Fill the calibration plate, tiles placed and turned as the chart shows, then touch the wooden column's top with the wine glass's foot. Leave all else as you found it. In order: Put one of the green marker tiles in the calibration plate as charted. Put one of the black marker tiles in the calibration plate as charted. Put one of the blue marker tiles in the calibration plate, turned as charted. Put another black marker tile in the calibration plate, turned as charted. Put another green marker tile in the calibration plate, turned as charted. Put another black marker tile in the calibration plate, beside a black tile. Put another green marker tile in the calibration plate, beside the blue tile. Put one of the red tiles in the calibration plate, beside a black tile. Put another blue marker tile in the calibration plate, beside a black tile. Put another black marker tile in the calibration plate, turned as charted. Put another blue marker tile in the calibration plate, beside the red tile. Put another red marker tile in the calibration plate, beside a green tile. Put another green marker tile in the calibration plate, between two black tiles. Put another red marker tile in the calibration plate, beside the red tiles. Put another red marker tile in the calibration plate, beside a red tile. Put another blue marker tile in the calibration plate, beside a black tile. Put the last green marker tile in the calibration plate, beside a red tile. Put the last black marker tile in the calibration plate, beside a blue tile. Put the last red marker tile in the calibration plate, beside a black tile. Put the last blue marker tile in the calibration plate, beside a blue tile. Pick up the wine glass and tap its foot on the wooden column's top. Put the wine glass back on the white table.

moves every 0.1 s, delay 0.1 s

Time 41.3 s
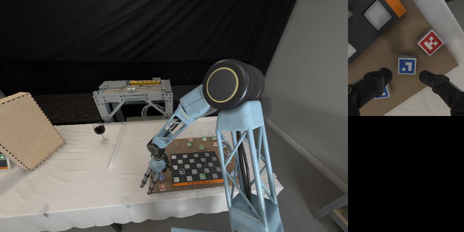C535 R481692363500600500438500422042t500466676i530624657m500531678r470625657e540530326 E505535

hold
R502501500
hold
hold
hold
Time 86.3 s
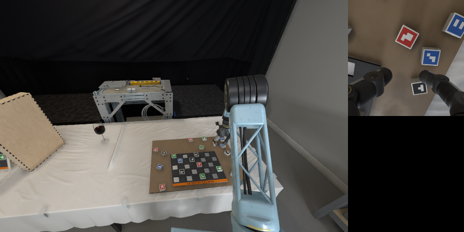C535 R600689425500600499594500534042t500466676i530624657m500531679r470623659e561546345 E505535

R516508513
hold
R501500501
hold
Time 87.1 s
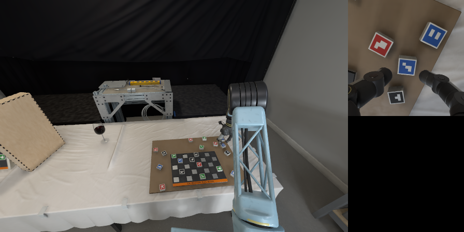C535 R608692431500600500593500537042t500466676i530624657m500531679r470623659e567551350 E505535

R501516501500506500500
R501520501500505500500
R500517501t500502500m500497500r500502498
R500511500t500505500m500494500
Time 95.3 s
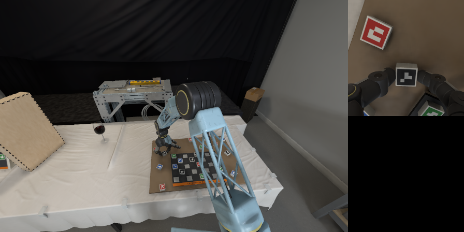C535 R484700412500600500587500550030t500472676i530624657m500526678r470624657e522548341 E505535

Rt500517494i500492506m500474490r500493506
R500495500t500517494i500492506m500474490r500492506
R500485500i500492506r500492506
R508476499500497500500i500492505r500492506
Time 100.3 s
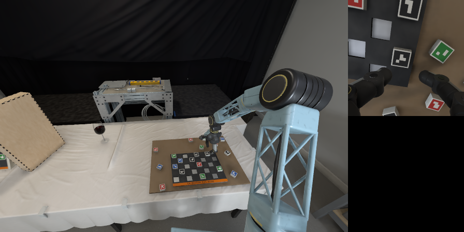C535 R575688413501600501473499596042t500466676i530618662m500531678r470619662e587538332 E505535

R538499536499463500500i500503498e532525513
R534500533500466500500i500501499r500503497e516520514
R532500531501467500500r500502498e509518514
R533500532501467500500e506519514
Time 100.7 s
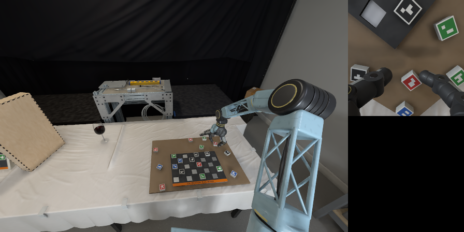C535 R589688427500600500429500571042t500466676i530625656m500531678r470624658e600548336 E505535

R534501531500467499500i500503497r500503497e508521515
R532503531500468499500e508524517
R532508531501468500500e513528517
R529511528501471500500e512528515
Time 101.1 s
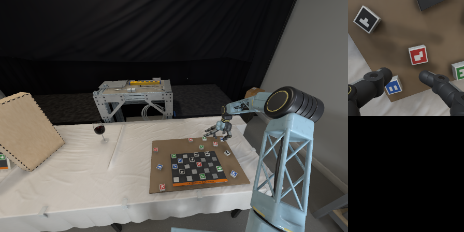C535 R603688439500600499405500532042t500466676i530622659m500531678r470623659e604557342 E505535

R523511521501477500500e510524512
R513507513501486499500
hold
hold
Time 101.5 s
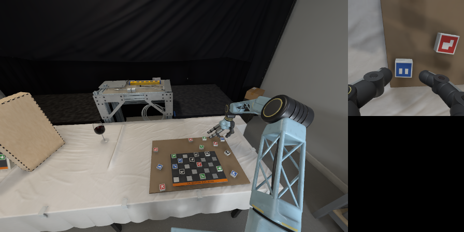C535 R613692448499600500400499499042t500466676i530622659m500531678r470622659e608567348 E505535

R499500500
hold
R500502500
R501508501500501500500
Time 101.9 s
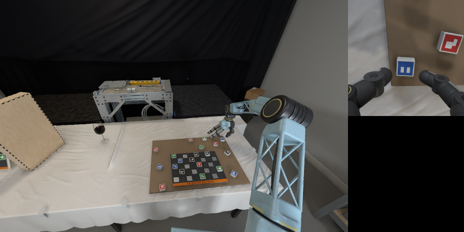C535 R612692449500600500400500499042t500466676i530622659m500531678r470622659e608566348 E505535

R501515501
R501519501
R500516500t500502500i500502498m500498500r500502498
R500511500t500505500m500495500
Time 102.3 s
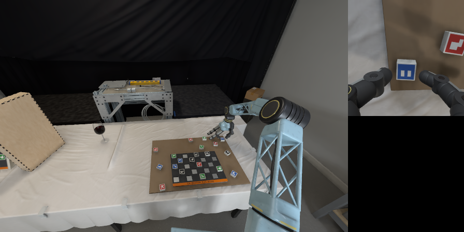C535 R613697449500600500400500500042t500466676i530622659m500531678r470622659e608569349 E505535

R500507500m500495500
Rt500505500m500495500
Rt500505500m500495500
Rt500501500m500499500
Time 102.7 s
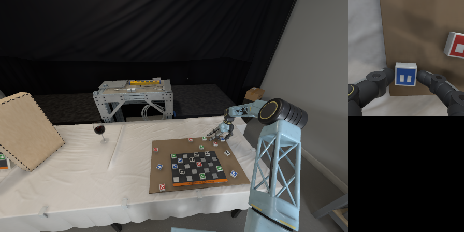C535 R613700449500600500400500500032t500471676i530621660m500526678r470621660e608571350 E505535

Rt500506498i500502498m500490496r500502498
Rt500512496i500498501m500480492r500498502
Rt500517494i500494505m500474489r500494505
Ri500493505m500475490r500492506
R500494500i500495504r500492506
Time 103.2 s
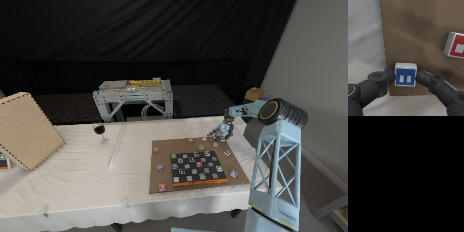C535 R613700449500600500400500500028t500472675i530616664m500524677r470619662e608571350 E505535

R500484500i500496503r500494505
R495476495500507500500i500499501r500493504
R487473486500516500500r500496503
R477479476500527500500
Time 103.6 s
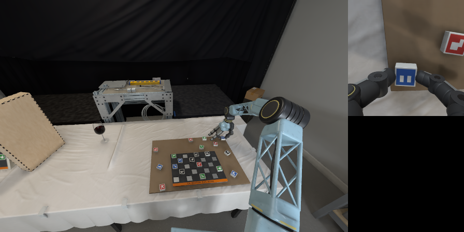C535 R612694448500600500400500506028t500473675i530609670m500524677r470607671e606564347 E505535

R470487468499536500500
R465495463499542500500
R463498461499544500500
R462498460499545500500i500499501m500475491
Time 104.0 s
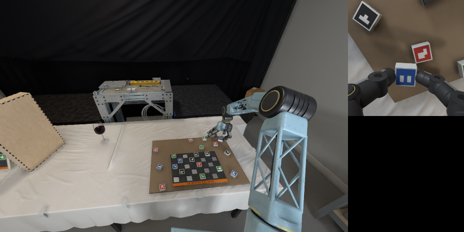C535 R599689435500600500415500553028t500473675i530609670m500524677r470607671e593550341 E505535

R462499460499545500500
R462499461499545500500
R462499460499545500500
R463499460499545500500
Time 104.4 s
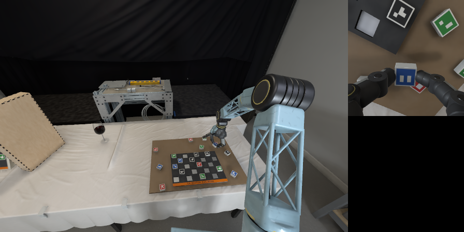C535 R586689421500600500456500590028t500473675i530607671m500524677r470608671e582541337 E505535

R463500460499545501500
R462499461499545501500
R462500460499545500500
R462499460499545500500
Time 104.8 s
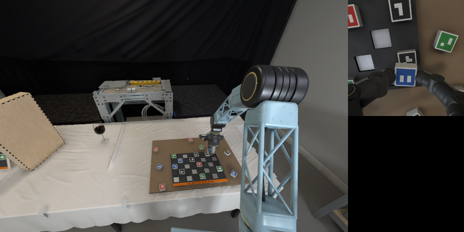C535 R571689406499600500518500598028t500473675i530606672m500524677r470608671e566532330 E505535

R462500460499545500500
R463499461500545500500
R463500461500544500500
R465500463500542500500
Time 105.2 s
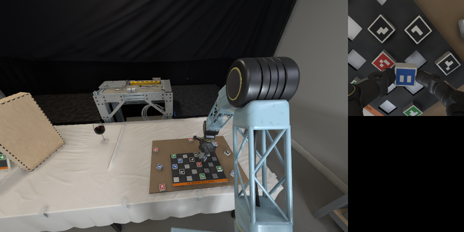C535 R554689388499600501578500563028t500473675i530606672m500524677r470608671e547525320 E505535

R469502467499538501500
R474504472499532501500
R480504479499524500500
R487503487500515500500
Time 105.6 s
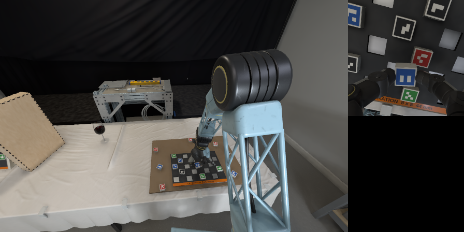C535 R543690376499600501598501522028t500473675i530606672m500524677r470608671e539523315 E505535

R494502494500507500500
hold
hold
hold
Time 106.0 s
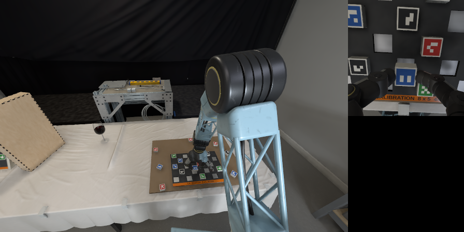C535 R539691373499600501600501508028t500473675i530606672m500524677r470608671e536522313 E505535

R500507499500499499500
R500514499
R499516499
R500512500
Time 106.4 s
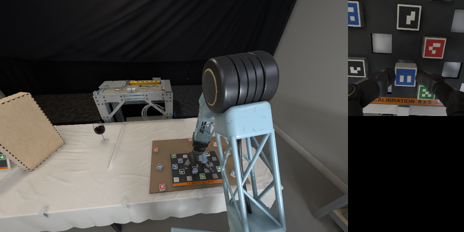C535 R539694373500600501600500509028t500473675i530606672m500524677r470608671e535524315 E505535

R501508499
R500506500
hold
R500501500
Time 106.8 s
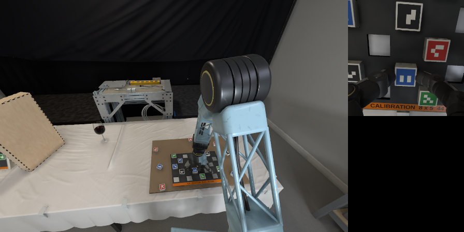C535 R539698373500600501600500509028t500473675i530606672m500524677r470608671e535526319 E505535

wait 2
Rt500508498i500501499m500487496
Rt500499500i500501500m500499500
Ri500501500m500501500
hold
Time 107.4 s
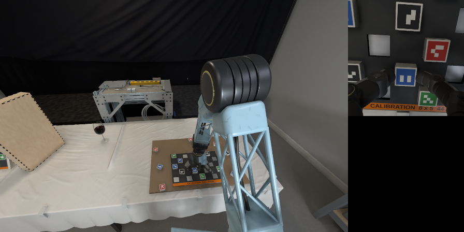C535 R539697373500600501600500509030t500471675i530606672m500525678r470608671e535526319 E505535

Rt500499500m500501500
Rm500501500
Rt500498500m500502500
hold
Rt500498500e503500502
Re507500502
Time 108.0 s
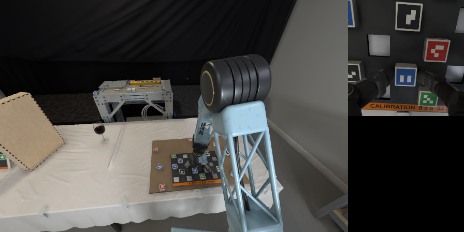C535 R539698373500600501600500509033t500470675i530605672m500527678r470608671e535526319 E505535

Rt500498500e509500502
Rm500501500e509500502
R500498500t500496500m500504500e509498500
R500489500e507494492
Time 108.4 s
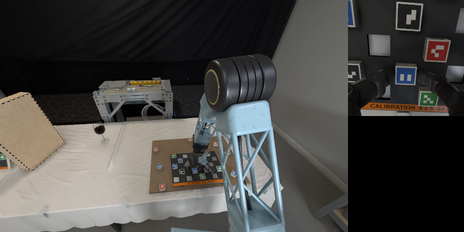C535 R539698373500600501600500509035t500469675i530605672m500527677r470608671e538526319 E505535

R496480498i500505497m500504500r500504497
R485476493500499500500t500500501i500512492m500502500r500508495
R471479486i500509493r500506496
R456486479499498500500i500512490r500511491e489491477
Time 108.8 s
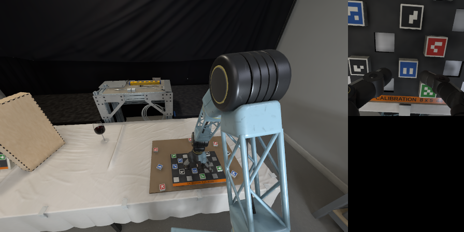C535 R535690371500600501600500509042t500466676i530612667m500532678r470611668e537521311 E505535

R446493474499497500500r500509492e492494483
R443498473r500509492e496497491
R441500473500497500500i500508493r500506495e496498495
R442500472i500508493e496500499
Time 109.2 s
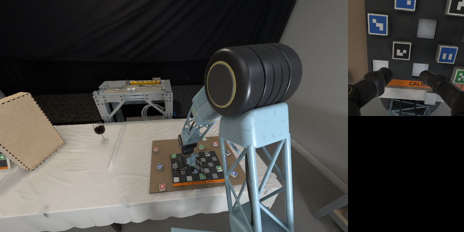C535 R517688363500600501599500512042t500466676i530616664m500532678r470621660e535519306 E505535

R444501473499497501500e495502503
R449505475i500507494e493505508
R456509479499498501500i500503497e491508512
R467511484i500505496e492509514
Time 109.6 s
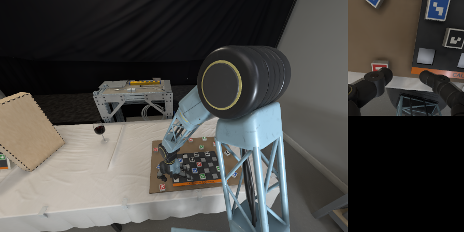C535 R493689351501600500599499515042t500467676i530621660m500532678r470624657e530521307 E505535

R478509490i500504496e495507512
R489505495500499501500e499504508
Re501502504
Ri500505496
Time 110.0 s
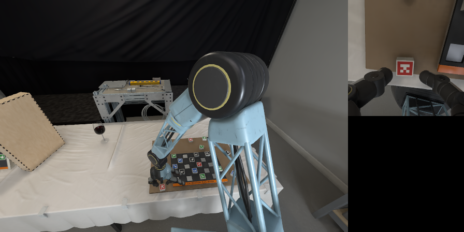C535 R485692347500600500599500517042t500467676i530622660m500532678r470624657e529522311 E505535

hold
Ri500502498
R500506500
R500514499e495508512
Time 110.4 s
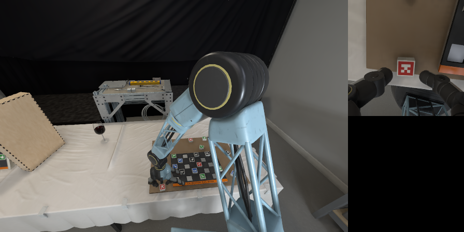C535 R485692347500600500599500517042t500467676i530625657m500532678r470624657e529523311 E505535

R500519498e495511517
R500518499t500501500
R500513500t500505500m500497501
R500508500m500496501e498506508
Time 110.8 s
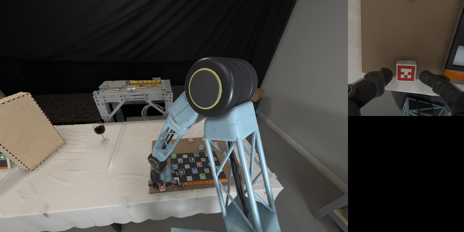C535 R485698347500600500599500517041t500467676i530625657m500532678r470624657e527526316 E505535

R501504500t500505500m500496500
Rt500505500m500494500
Rt500505500m500494500
Rt500501500m500498500
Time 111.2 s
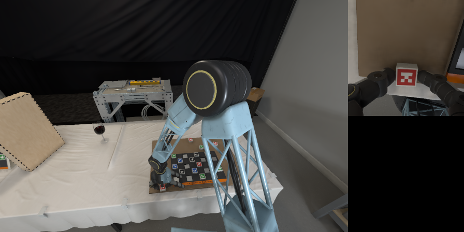C535 R485700347500600500599500517032t500472676i530625657m500528678r470624657e526527318 E504535

Rt500507498i500496503m500489496r500497503
Rt500513495i500493506m500479492r500493506
Rt500518493i500493506m500474489r500493506
R500497500i500492506m500475490r500492506
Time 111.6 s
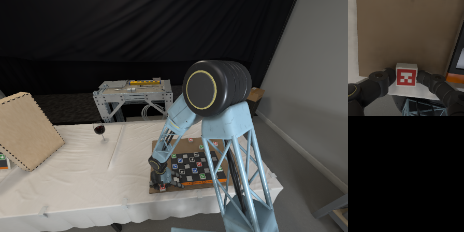C535 R485700347500600500599500517029t500473676i530621660m500525678r470622660e526527318 E505535

R500488500t500517494i500492506m500474490r500492506
R504479502i500492506r500492506
R516473508i500492505r500492505
R532475515i500492505r500492505
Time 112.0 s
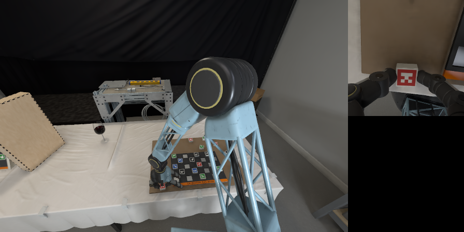C535 R485696347500600500599500517028t500474675i530612667m500525678r470612667e529525315 E505535

R549483523499501500500i500492505
R560492527499502500500i500492505r500494504e540495501
R565498530500503500500e540499506
R565499531e537500506
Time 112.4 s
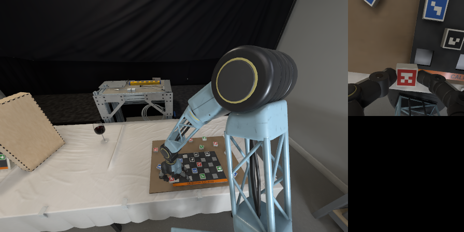C535 R502689355500600500599500516028t500474675i530602673m500525678r470604672e543521312 E505535

R565500531500502500500i500499500r500500499
R564500531500502500500
R565500530500503500500r500500499
R564500530i500498501r500496502
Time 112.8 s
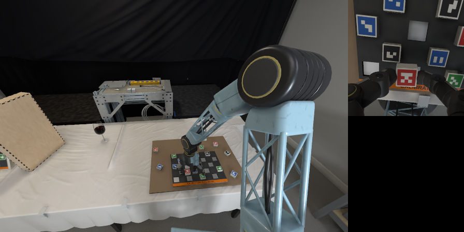C535 R531689369499600500599501513028t500474675i530598675m500525678r470601673e562522315 E505535

R564501530500502499500i500497501r500494503e534508507
R563501530500502499500
R558502527501502499500
R548503523501502499500
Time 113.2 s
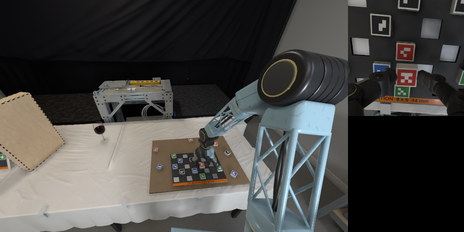C535 R554689379499600500599501510028t500474675i530596676m500525678r470596676e572524317 E505535

R536504517
R525503511
R512502505
hold
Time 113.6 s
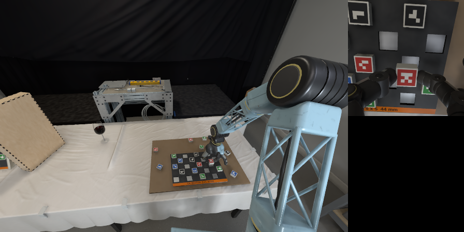C535 R571691386499600500600501509028t500474675i530595676m500525678r470596676e580527320 E505535

R499500500500500500500
hold
hold
R500508500500500499500
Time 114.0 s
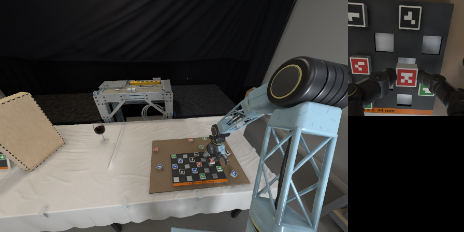C535 R571691387499600500600501509028t500474675i530595676m500525678r470596676e580528320 E505535

R500515500
R500517500501500499500
R500511500
R500507499
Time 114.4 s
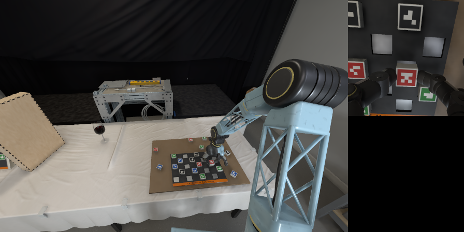C535 R571695386500600500600500509028t500474675i530595676m500525678r470596676e580530323 E505535

R500506500e503504505
hold
R500501500
hold
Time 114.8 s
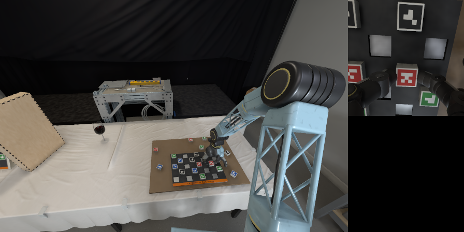C535 R571698387501600501600499509027t500475675i530595676m500525678r470596676e580531325 E505535

hold
R500500500
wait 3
Rt500510497i500499500m500484495
Rt500502499i500499500m500497499
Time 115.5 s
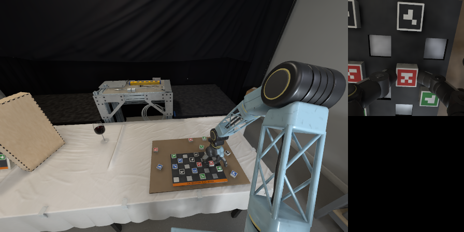C535 R571697387501600501600499509028t500475675i530595676m500526678r470596676e580531325 E505535

Rt500499500i500501500m500501500
Ri500501500
Rt500499500
Rt500499500m500500499
Rt500497500m500501500
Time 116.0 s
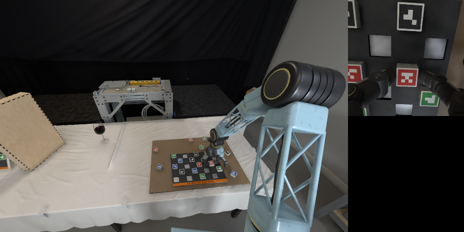C535 R571697387501600501600499509032t500473675i530596676m500528678r470596676e580531325 E505535

Rm500501500
R500497500t500496500m500502500
R500488500t500494500i500512494m500503500r500512494
R499480506500502500500i500517491r500517491
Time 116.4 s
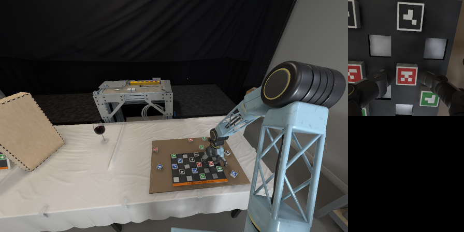C535 R571697387501600501600499509035t500470675i530596676m500529678r470596676e580531325 E505535

R495477519499505500500t500497500i500516490r500520487
R491481536499510500500i500513491r500516488
R487489553499515500500i500511491
R484496564500517500500i500510492r500508494e491523534
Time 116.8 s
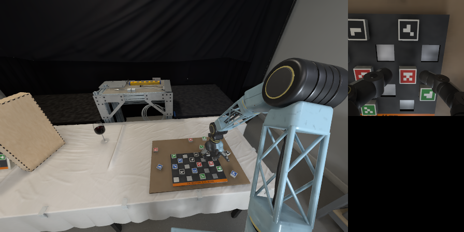C535 R569689394501600500600499502042t500466675i530614666m500531678r470616664e578529323 E505535

R482504570500518501500
R485509563500517501500i500504497r500503498
R489511546501513500500
R493509528501508500500
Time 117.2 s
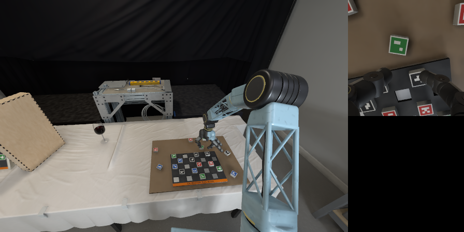C535 R563690422500600499597500475042t500466675i530624658m500532678r470625657e573542341 E505535

R497504512r500501499
R500501503501501500500i500502498
hold
hold
